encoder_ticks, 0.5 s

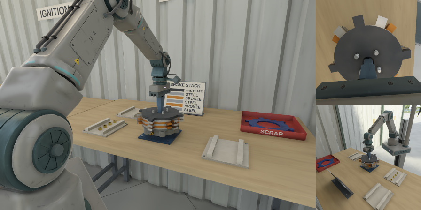R joints -40 41 -10 82 8 58 95, 552 331 126, 0 1 -100, -92 -40 0, 0. Torso joints 511. Base. Camera 90 -324 370, 55 79 -27, 82 -57 -2
1588,2514,1929,2979,2144,2705,3123,0,511,0,0,2048

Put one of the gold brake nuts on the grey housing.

1533,2536,2009,2876,2083,2778,2946,2,511,0,0,2048
